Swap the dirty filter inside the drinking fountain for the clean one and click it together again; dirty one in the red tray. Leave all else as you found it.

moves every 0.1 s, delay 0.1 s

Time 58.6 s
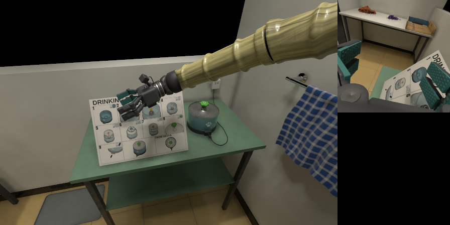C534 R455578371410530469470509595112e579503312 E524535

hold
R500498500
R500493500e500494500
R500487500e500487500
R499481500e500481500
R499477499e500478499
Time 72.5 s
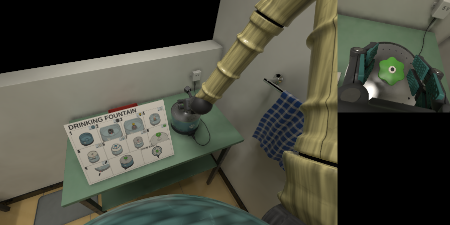C546 R524643404486566573598500518066e576494345 E487546

R500499500500500500490
R499499500500500500460
R499499500500500500460
R499499500500500500460
R500499500500500500490
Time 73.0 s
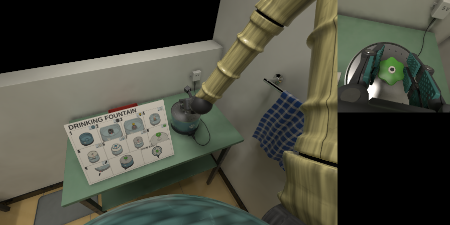C546 R524643404486566573598500518045e576494345 E487546

R500500500500500500490
R500500499500500500490
hold
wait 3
R499499500
R499497499
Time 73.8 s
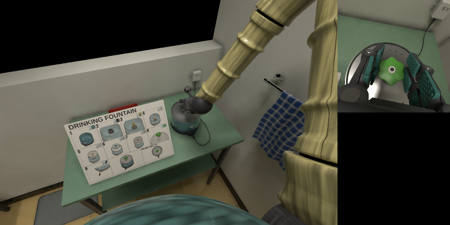C546 R524642404486566574598500518045e576493345 E487546

R500496499
R500495500
R500492500
R500489500
R499486500e497487489
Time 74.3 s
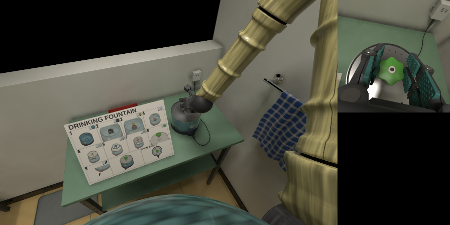C546 R524640403486566573598500518045e577492343 E487546

R499484499e496486488
R499488499
hold
hold
hold
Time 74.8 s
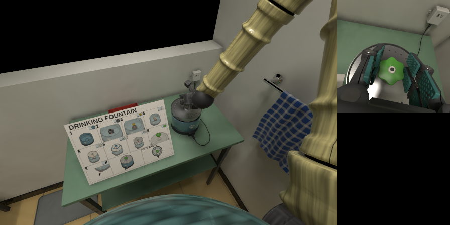C546 R524635404486566573598500518045e576487339 E487546

hold
R500504499
R500509500
R500512500
R500513500
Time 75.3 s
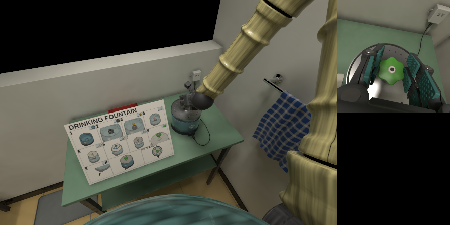C546 R524637404486566574598500518045e576489341 E487546

R499510499
R499506499
R500503500
hold
hold
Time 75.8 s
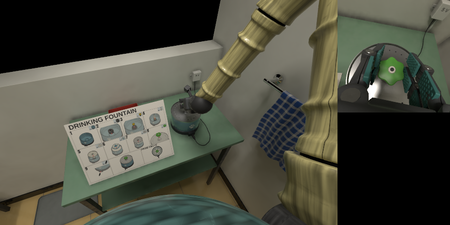C546 R524642404486566574598500518045e577493345 E487546

R500498500e496496497
R500496500
R500498500
R500503500
hold
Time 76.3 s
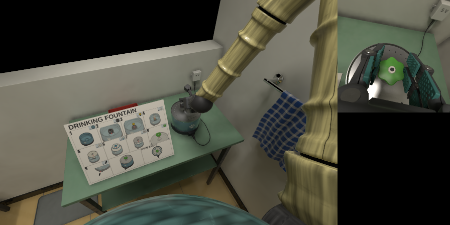C546 R524641404486566573598500518045e576492344 E487546

hold
hold
hold
hold
R499503501
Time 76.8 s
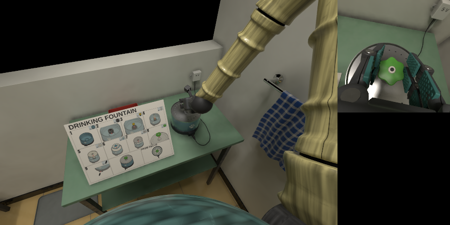C546 R524642404486566574598500518045e576493345 E487546

R499506501
R499508500
R500509500e510512508
R500504500e516509503
R500500500e515504499
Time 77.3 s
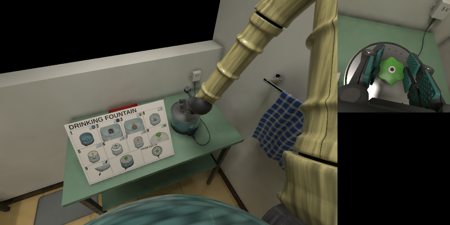C546 R524643404487566574598499518045e578495347 E487546

R499499500e509502498
hold
R499499500
hold
R499499500500500500521
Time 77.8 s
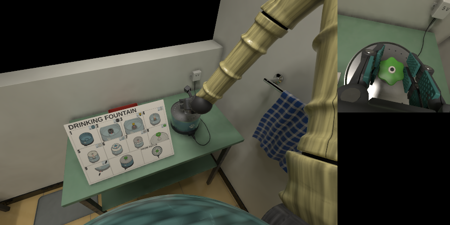C546 R524642404487567573598500518045e581496345 E487546

hold
hold
hold
hold
hold
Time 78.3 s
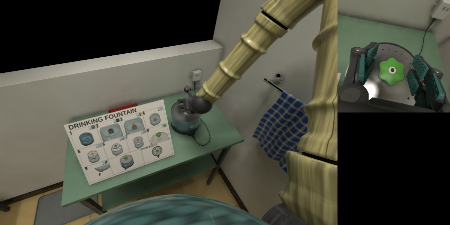C546 R524642404487567573598500518066e581495345 E487546

hold
R500501500500500500491
R500501500500500500460
R500501500500500500460
R500500500500500500460
R500500500500500500490
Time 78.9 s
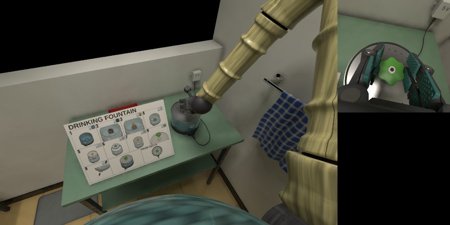C546 R524643404486567573598500518045e581496346 E487546

R500500500500500500490
R499500500500500500490
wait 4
R500499500
R500497499
R499495499
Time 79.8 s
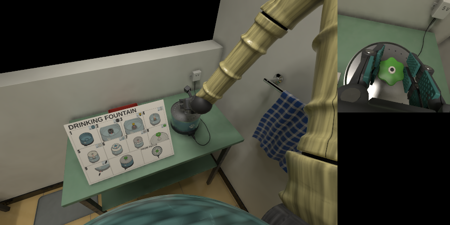C546 R524643404486567573598500518044e582496346 E487546

R499493499
R499491499
R499488499
R499486500
R500485500
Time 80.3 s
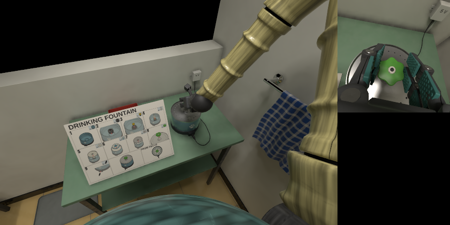C546 R524639404486566574598500518044e582493343 E487546

R500490500
hold
hold
hold
hold
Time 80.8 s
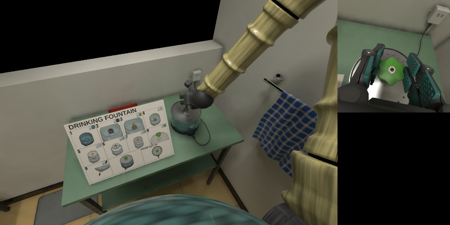C546 R524635404486567573598500518044e582490340 E487546

R501492500e497492494
R504485502500501500500
R513483505500502500500
R525487510500503500500
R536498515500505500500e521501492
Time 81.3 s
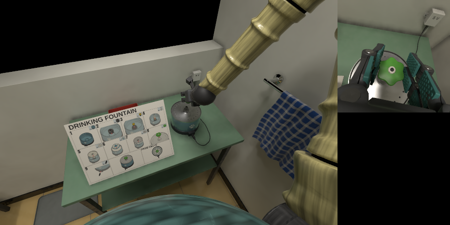C546 R527630405487566574599500517044e584486336 E487546

R542512518500506500500e522511502
R541523518500506500500e523521511
R539530517500507500500e521526516
R537535515500508499500
R534538514500508499500
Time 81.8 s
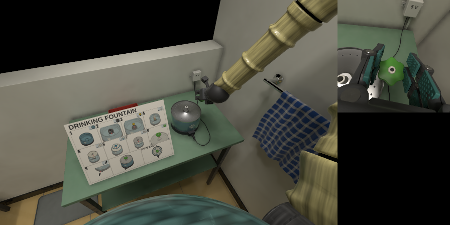C546 R548638414495567574600500507044e596493337 E487546

R530542512500507500500e515537523
R527544510500506500500e513540523
R523545508501505500500e511541522
R519543507501505500500e509540520
R512536505
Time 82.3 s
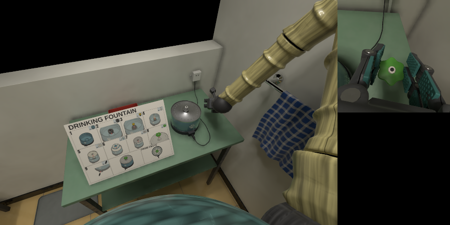C546 R563658420504567574600500495044e603513349 E487546

R506526502500501500500
R502519500
R500514499
R499508500
hold
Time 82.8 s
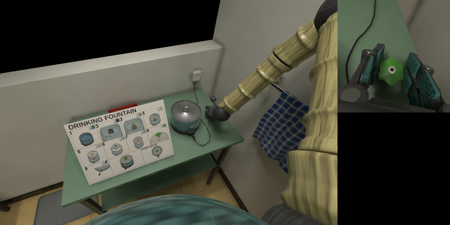C546 R568675422507567574600500491044e606527356 E487546

R500499499
hold
hold
hold
R499499500500500500521
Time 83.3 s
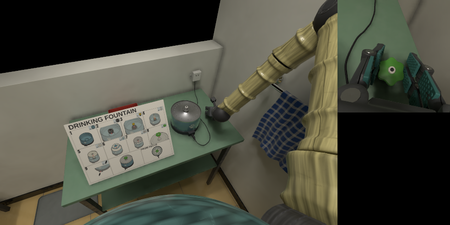C546 R568676422506567574600500491044e606527356 E487546

R499499500
hold
hold
hold
hold
R499492499e495491498
